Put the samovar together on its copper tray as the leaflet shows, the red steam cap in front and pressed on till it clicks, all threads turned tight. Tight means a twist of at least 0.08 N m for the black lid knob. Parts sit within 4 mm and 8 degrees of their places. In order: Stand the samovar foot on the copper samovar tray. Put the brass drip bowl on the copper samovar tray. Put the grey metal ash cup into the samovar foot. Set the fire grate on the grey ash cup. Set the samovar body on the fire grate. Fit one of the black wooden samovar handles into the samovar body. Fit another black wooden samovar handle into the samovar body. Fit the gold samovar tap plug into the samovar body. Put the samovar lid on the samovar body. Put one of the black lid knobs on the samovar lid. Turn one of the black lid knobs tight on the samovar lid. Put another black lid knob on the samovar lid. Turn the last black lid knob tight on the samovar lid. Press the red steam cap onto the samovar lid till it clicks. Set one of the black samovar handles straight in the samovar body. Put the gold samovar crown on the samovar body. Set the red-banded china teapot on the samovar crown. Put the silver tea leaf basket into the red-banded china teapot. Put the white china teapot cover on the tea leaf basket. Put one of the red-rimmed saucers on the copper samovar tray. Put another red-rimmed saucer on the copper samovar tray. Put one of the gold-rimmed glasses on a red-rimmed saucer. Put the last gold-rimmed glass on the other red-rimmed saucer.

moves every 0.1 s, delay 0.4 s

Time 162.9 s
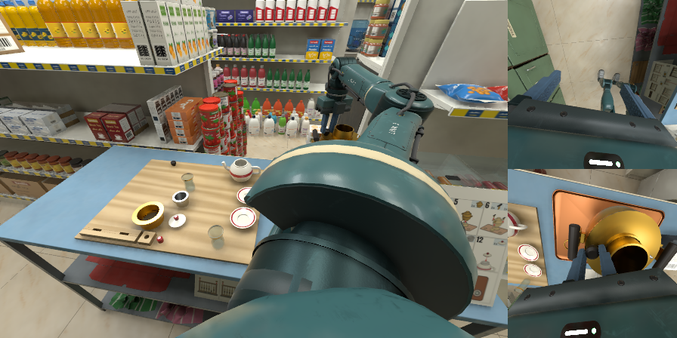C538 R570587417500600501597500523024e571539341 L363566195500600500546500589110e413506140 E437538

R500501500500552501500
R500501500500551500500
R500501500500552500500e500503500
R500501500501549500500
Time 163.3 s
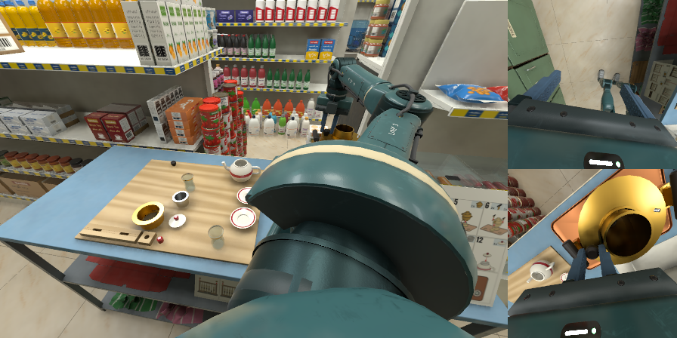C538 R570587417500600501587500451024e571540342 L363566195500600500546500589110e413506140 E437538

R500501501500531500500
R500501501500512501500
hold
hold
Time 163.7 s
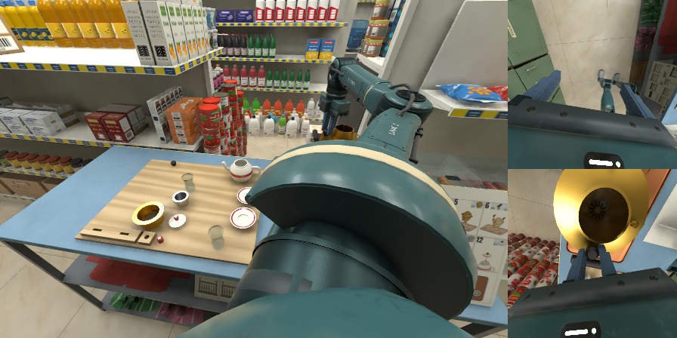C538 R570587416501600501522501402024e571540342 L363566195500600500546500589110e413506140 E437538

R500501500500500500510
R500501500500500500507
hold
hold
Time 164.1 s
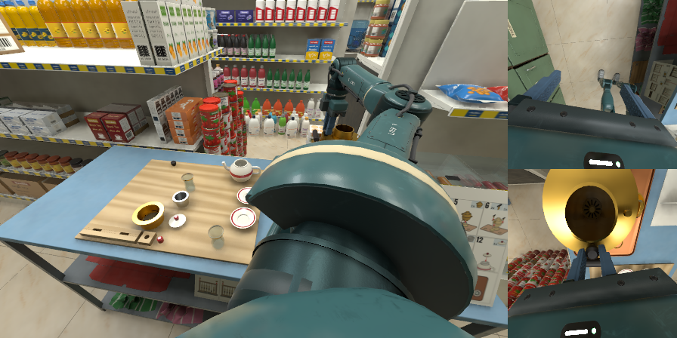C538 R570587417500600501503501400024e571540342 L363566195500600500546500589110e413506140 E437538

R500498500501498500500
R500488500500491500500
R500479500500482500500
R499484500500468499500
R499494500500456499500
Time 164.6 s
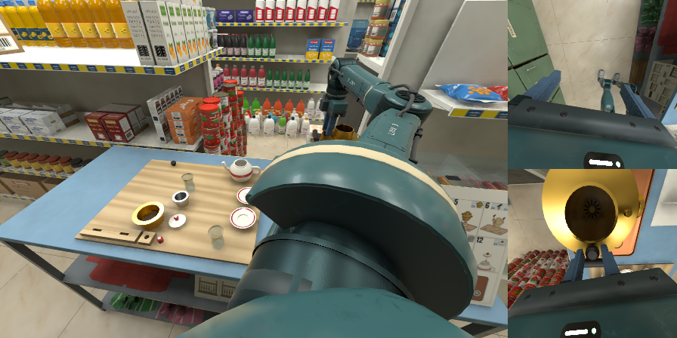C538 R570587416500600501503501400031e571540342 L363566195500600500546500589110e413506140 E437538

R500500500500450499500e500501502
R501501500500449500500
R500500500500448500500
R500500500499449499500
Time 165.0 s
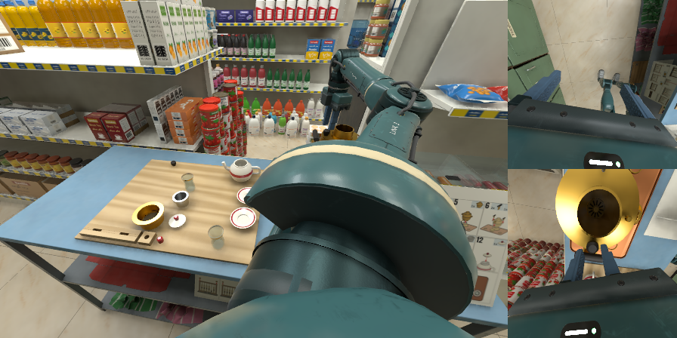C538 R570581417500600501529501404031e571539342 L363566195500600500546500589110e413506140 E437538

R500500500499449499500
R500500500500449500500e500503501
R500500500500449500500
R500500500500448500500
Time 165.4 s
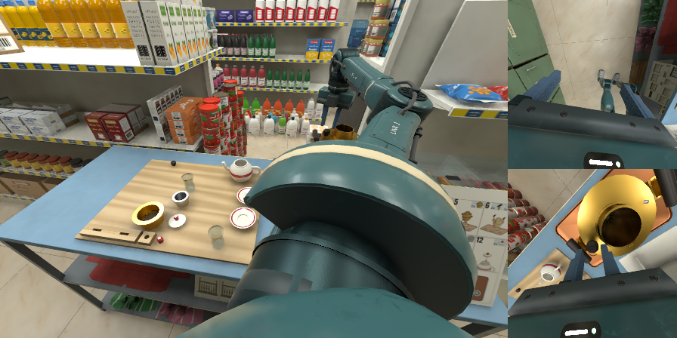C538 R570581416500600501581501441031e571538342 L363566195500600500546500589110e413506140 E437538

R500500500500449499500
R500500500500449500500
R500500500500448500500
R500500500500449500500e500501501
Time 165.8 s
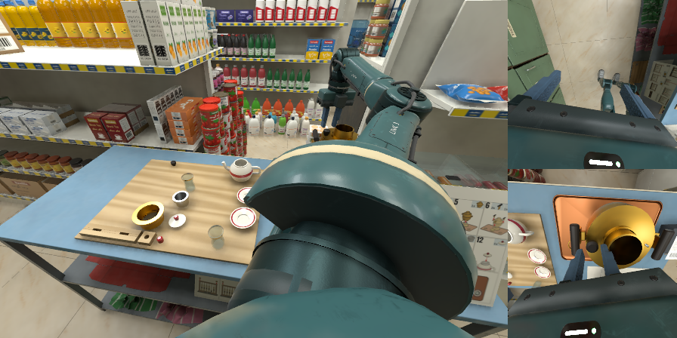C538 R570581416500600501598500521031e570539342 L363566195500600500546500589110e413506140 E437538

R500500500499449499500
R500500500499448499500
R500500500500448500500
R500502500500450500500e501502498
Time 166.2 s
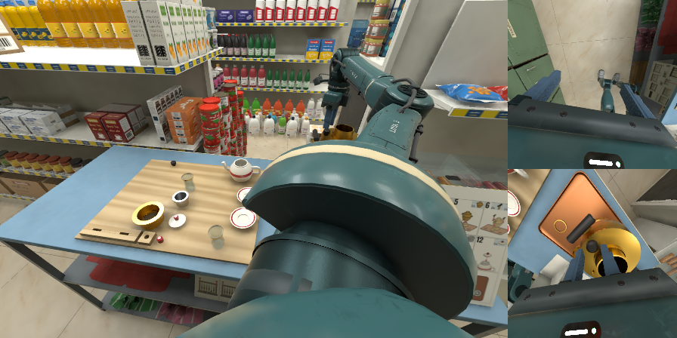C538 R570581416500600501557499582031e571537342 L363566195500600500546500589110e413506140 E437538

R500511500500462500500
R500519500500474500500
R500515500500487500500
R500506500500496500500
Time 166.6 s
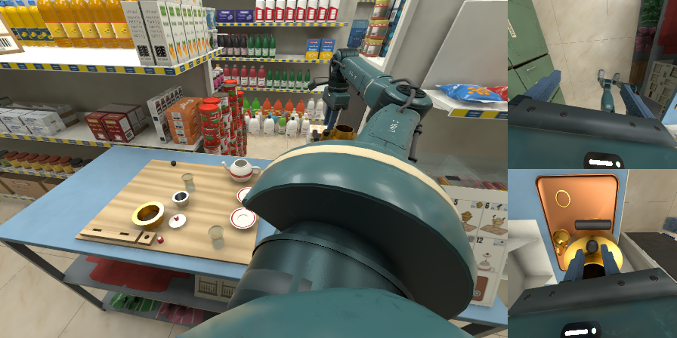C538 R570581416500600501486500599031e570537342 L363567195500600500546500589110e413506140 E437538

hold
R500500500500500500488
hold
hold
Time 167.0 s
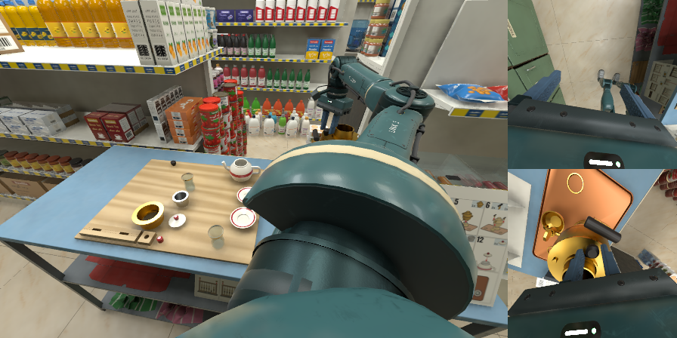C538 R570586416500600501447500585031e571538341 L363566195500600500546500589110e413506140 E437538

hold
R500500500500502500500
R500500500500509500493
R500501500500516500504
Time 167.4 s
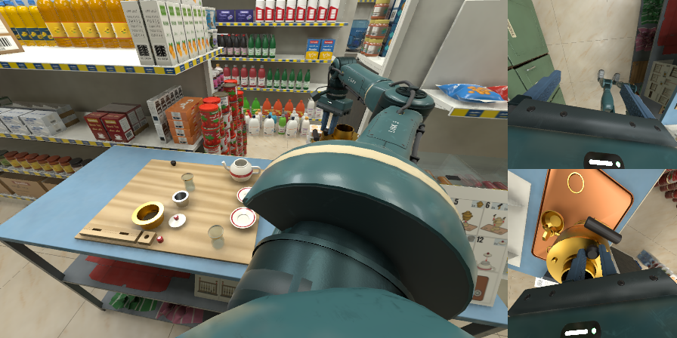C538 R570587416500600501447500585024e571538341 L363566195500600500546500589110e413506140 E437538

R500501500500519500500
R500501500500522500500
R500501500500533500500
R500501500500544500500e500502500
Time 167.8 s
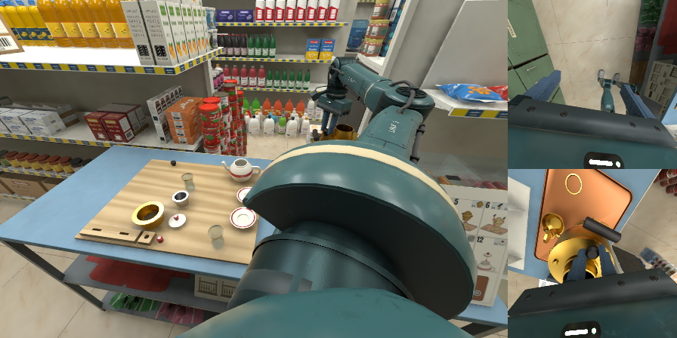C538 R570587416500600501454500589024e571538341 L363566195500600500546500589110e413506140 E437538

R500501500500550501500
R500501500500551501500
R500501500500551500500
R500501500500551500500e501504498
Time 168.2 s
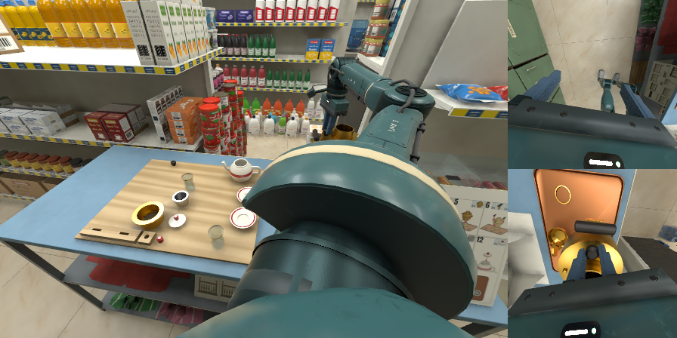C538 R570587417501600501485500599024e571538341 L363566195500600500546500589110e413506140 E437538

R500501500500551500500
R500501500500551500500
R500501500501551500500
R500501500501552500500
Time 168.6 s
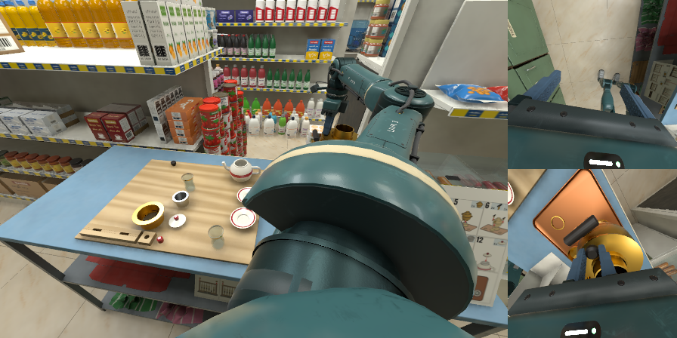C538 R570587417500600500556500583024e571538342 L363566195500600500546500589110e413506140 E437538

R500501500500552501500
R500501500500551501500e500503501
R500501500500552500500
R500501500500551500500
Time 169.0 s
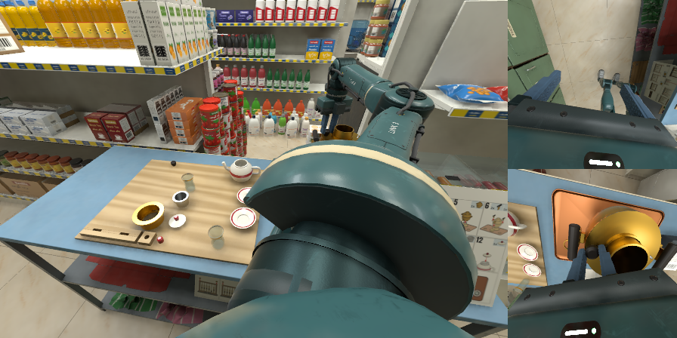C538 R570587417500600501599499514024e571539341 L363567195500600500546500589110e413506140 E437538

R500501500500551501500
R500501500500551501500
R500501500500552501500e500502500
R500501500501549500500
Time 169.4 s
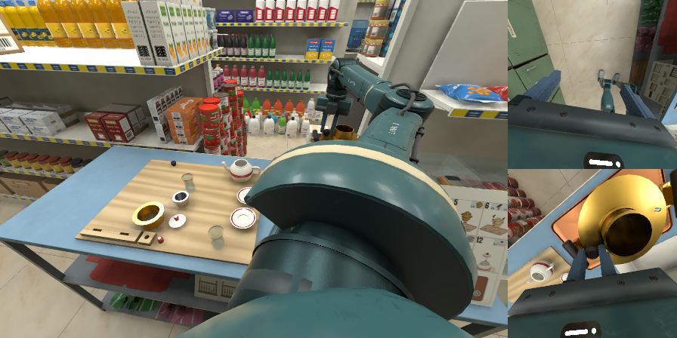C538 R570587416501600501582500442024e571539341 L363567195500600500546500589110e413506140 E437538

R500501500500530500500
R500501500500511500500
R500501500500502500500
hold
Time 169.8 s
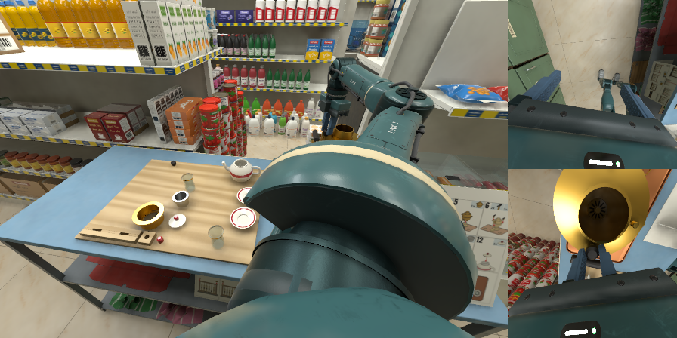C538 R570587416500600501521501402024e571539341 L363566195500600500546500589110e413506140 E437538

hold
R500501500500500500510
R500501500500500500507
hold
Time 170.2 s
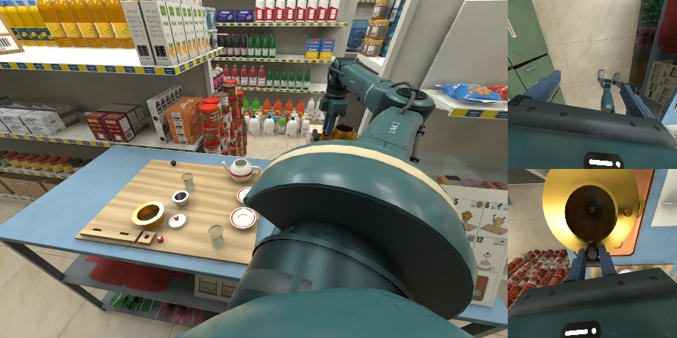C538 R570587416501600501503501400024e571539341 L363566195500600500546500589110e413506140 E437538

hold
R500497500500498500500
R500488500500491500500
R500480500500482500500
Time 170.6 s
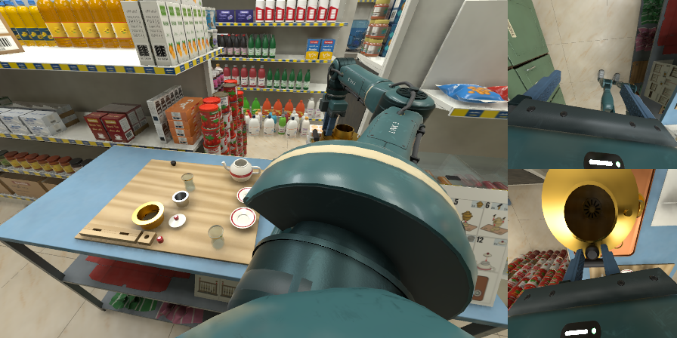C538 R570587416501600501503501400031e571539341 L363566195500600500546500589110e413506140 E437538

R500484500500468500500
R500494500500456499500
R500500500499449499500e499502500
R500501500499449500500
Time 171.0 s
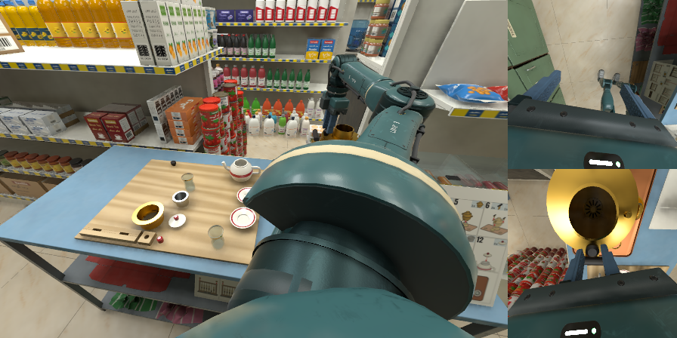C538 R570584416501600501511501401031e571538341 L363566195500600500546500589110e413506140 E437538

R499500500499448500500
R500500500500448499500
R500500500500448499500
R500500500500449500500e501502499
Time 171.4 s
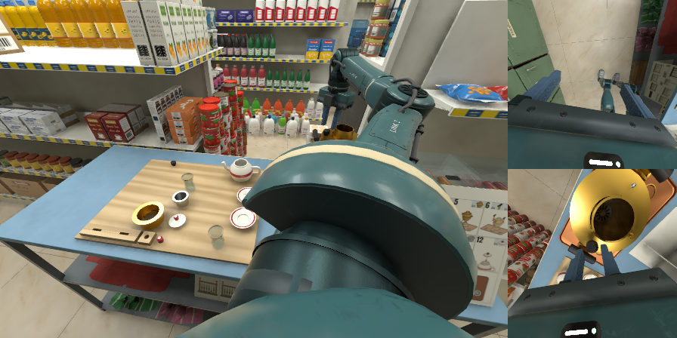C538 R570581416501600501568500427031e571537342 L363566195500600500546500589110e413506140 E437538

R500500500500448500500
R500500500499449500500
R501500500499449499500
R500500500500449499500
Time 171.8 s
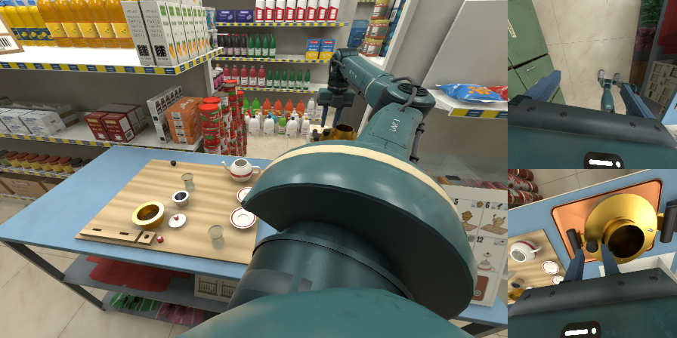C538 R570581416501600501600499493031e571537342 L363566195500600500546500589110e413506140 E437538

R500500500500448500500e501502499
R500500500500449500500
R500500500500448499500
R500500500500448499500
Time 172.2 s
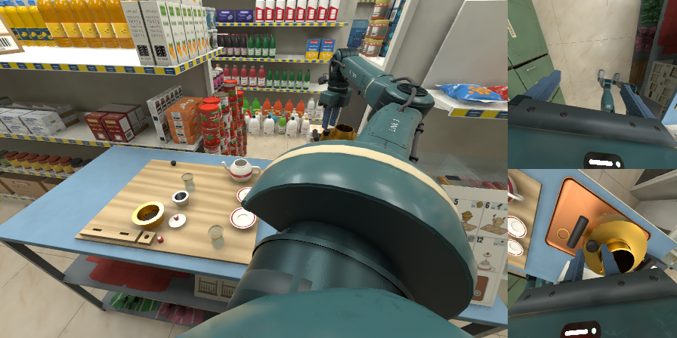C538 R570581416501600500583499555031e570537342 L363566195500600500546500589110e413506140 E437538

R500500500499449499500
R500502500499451499500e499502502
R500511501499461500500
R500519501500473500500
